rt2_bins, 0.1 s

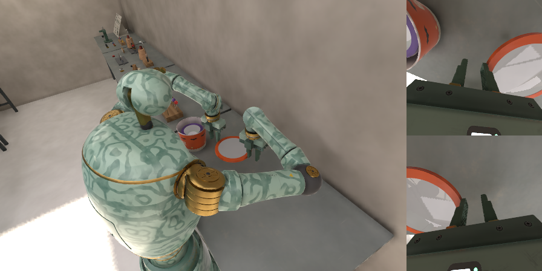R 455 -146 913, -1 -2 -100, 5 -100 2, 29. L 447 72 913, 1 1 -100, 5 -100 -1, 29. Base. Camera -130 -527 1621, 50 59 -63, 69 -71 -12

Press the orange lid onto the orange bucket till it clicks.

0 128 145 132 128 128 128 185 128 145 132 128 128 128 186 128 128 128
